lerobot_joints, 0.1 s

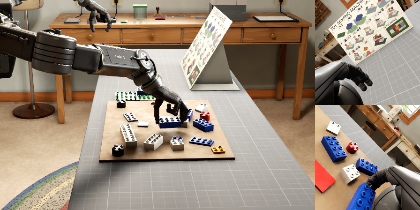R joints 94 71 -110 108 52 -52 64, 539 -348 48, 0 0 -100, 98 -18 0, 58, tips 13 6 104, 20 76 105, 6 76 105, -8 35 48, -18 34 43. L joints 116 81 -104 119 76 -69 41, 483 339 203, 0 0 -100, -100 1 0, 44, tips 13 -11 104, 20 -67 105, 5 -67 105, -9 -34 55, -18 -32 50. Torso joints 646. Base. Camera 75 -1644 565, 30 90 -32, 95 -31 0
{"right_j1.pos": 94.0, "right_j2.pos": 70.5, "right_j3.pos": -109.8, "right_j4.pos": 107.7, "right_j5.pos": 52.2, "right_j6.pos": -52.4, "right_j7.pos": 63.6, "right_grip.pos": 72, "right_thumb_x.pos": 12.7, "right_thumb_y.pos": 5.8, "right_thumb_z.pos": 104.4, "right_index_x.pos": 20.1, "right_index_y.pos": 76.0, "right_index_z.pos": 105.2, "right_middle_x.pos": 5.6, "right_middle_y.pos": 76.3, "right_middle_z.pos": 105.2, "right_ring_x.pos": -8.5, "right_ring_y.pos": 35.2, "right_ring_z.pos": 47.7, "right_little_x.pos": -18.2, "right_little_y.pos": 34.4, "right_little_z.pos": 43.2, "left_j1.pos": 116.0, "left_j2.pos": 81.2, "left_j3.pos": -103.9, "left_j4.pos": 119.3, "left_j5.pos": 76.0, "left_j6.pos": -69.2, "left_j7.pos": 40.8, "left_grip.pos": 54, "left_thumb_x.pos": 13.2, "left_thumb_y.pos": -10.9, "left_thumb_z.pos": 104.2, "left_index_x.pos": 20.2, "left_index_y.pos": -67.1, "left_index_z.pos": 105.5, "left_middle_x.pos": 5.4, "left_middle_y.pos": -67.3, "left_middle_z.pos": 105.1, "left_ring_x.pos": -8.6, "left_ring_y.pos": -34.1, "left_ring_z.pos": 55.3, "left_little_x.pos": -17.9, "left_little_y.pos": -32.4, "left_little_z.pos": 49.6, "t1.pos": 646.3, "forward.pos": 0.0, "left.pos": 0.0, "turn_left.pos": 0.0}

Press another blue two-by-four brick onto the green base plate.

{"right_j1.pos": 97.0, "right_j2.pos": 66.1, "right_j3.pos": -108.7, "right_j4.pos": 110.7, "right_j5.pos": 53.3, "right_j6.pos": -59.1, "right_j7.pos": 68.4, "right_grip.pos": 53, "right_thumb_x.pos": 14.5, "right_thumb_y.pos": 37.4, "right_thumb_z.pos": 98.1, "right_index_x.pos": 18.7, "right_index_y.pos": 59.0, "right_index_z.pos": 104.3, "right_middle_x.pos": 5.2, "right_middle_y.pos": 61.3, "right_middle_z.pos": 103.2, "right_ring_x.pos": -8.8, "right_ring_y.pos": 34.6, "right_ring_z.pos": 48.0, "right_little_x.pos": -17.9, "right_little_y.pos": 34.5, "right_little_z.pos": 43.0, "left_j1.pos": 116.0, "left_j2.pos": 81.1, "left_j3.pos": -103.9, "left_j4.pos": 119.2, "left_j5.pos": 76.1, "left_j6.pos": -69.2, "left_j7.pos": 40.7, "left_grip.pos": 54, "left_thumb_x.pos": 13.1, "left_thumb_y.pos": -11.1, "left_thumb_z.pos": 104.2, "left_index_x.pos": 20.1, "left_index_y.pos": -67.5, "left_index_z.pos": 105.5, "left_middle_x.pos": 5.4, "left_middle_y.pos": -67.4, "left_middle_z.pos": 105.1, "left_ring_x.pos": -8.7, "left_ring_y.pos": -34.2, "left_ring_z.pos": 54.9, "left_little_x.pos": -17.6, "left_little_y.pos": -32.5, "left_little_z.pos": 49.0, "t1.pos": 645.7, "forward.pos": 0.2, "left.pos": -0.3, "turn_left.pos": 0.0}
